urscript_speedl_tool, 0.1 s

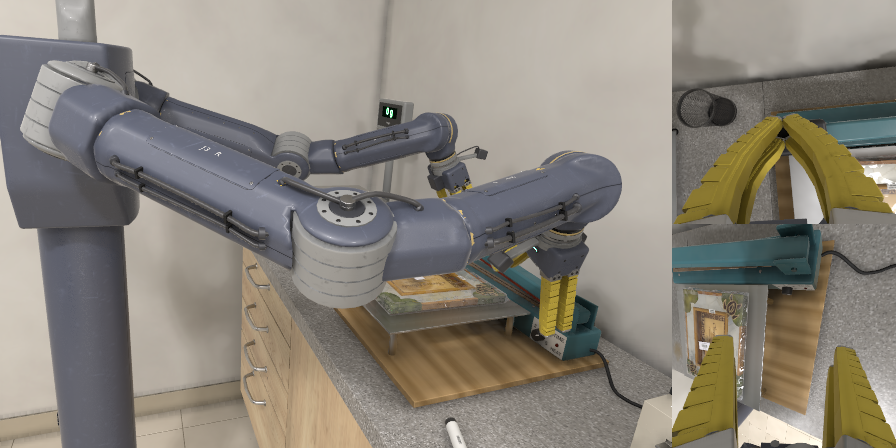R 340 326 728, 6 89 45, 34 40 -85, 110. L 341 311 1157, 46 87 19, 37 1 -93, 0. Camera 479, 2 29 96, 100 -7 0

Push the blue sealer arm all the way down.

speedl(in_tool([0.002, -0.003, 0.002, 0.00, 0.00, 0.00]), a=5) # right
rq_move(0) # right
speedl(in_tool([-0.046, -0.009, 0.079, 0.00, 0.00, 0.00]), a=5) # left
rq_move(255) # left
